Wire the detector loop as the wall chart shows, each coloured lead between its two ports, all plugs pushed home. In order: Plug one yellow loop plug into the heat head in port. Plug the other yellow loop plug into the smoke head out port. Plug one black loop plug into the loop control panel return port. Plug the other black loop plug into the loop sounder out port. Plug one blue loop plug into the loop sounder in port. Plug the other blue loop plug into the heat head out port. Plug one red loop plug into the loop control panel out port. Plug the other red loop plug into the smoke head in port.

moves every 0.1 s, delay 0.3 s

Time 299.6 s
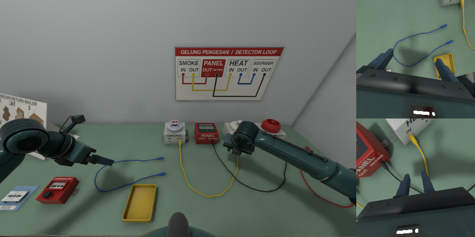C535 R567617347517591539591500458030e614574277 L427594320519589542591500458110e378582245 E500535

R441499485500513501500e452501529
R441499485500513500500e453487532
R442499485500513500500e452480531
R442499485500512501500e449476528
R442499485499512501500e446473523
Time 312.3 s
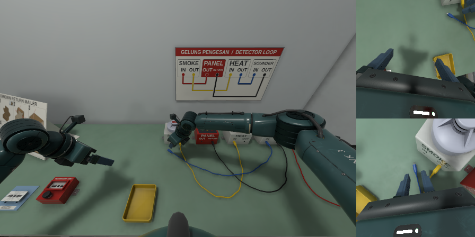C535 R491619357467591526563500577030e574549309 L427594320519589541591500458110e378582245 E500535

hold
hold
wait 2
R499509503500500499500
R497518506e489507501
R496522507
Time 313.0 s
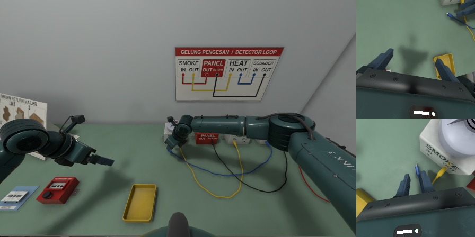C535 R489622357467590527563500577030e572551309 L427594320519589541591500458110e378582245 E500535

R497523506
R499520503
R500513501
R500506500
hold
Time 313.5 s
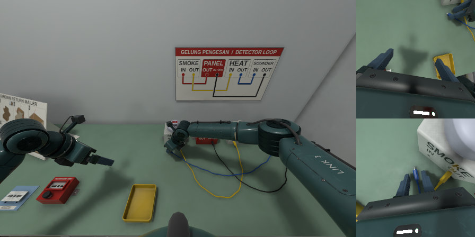C535 R488632360468591527563500577030e567556309 L427594320519589541591500458110e378583245 E500535

R500500500
R500500500500500500470
hold
hold
hold
hold
